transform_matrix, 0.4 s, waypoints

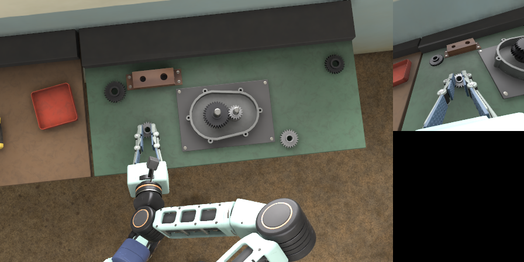R 378 280 32, 60 53 -60, 66 -75 0, 21. Camera 370 102 1427, 6 5 -100, 58 -82 -1
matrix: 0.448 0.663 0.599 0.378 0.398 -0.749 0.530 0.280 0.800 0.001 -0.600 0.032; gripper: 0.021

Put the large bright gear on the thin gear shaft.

matrix: 0.449 0.663 0.599 0.396 0.399 -0.748 0.530 0.271 0.800 0.001 -0.600 0.093; gripper: 0.000
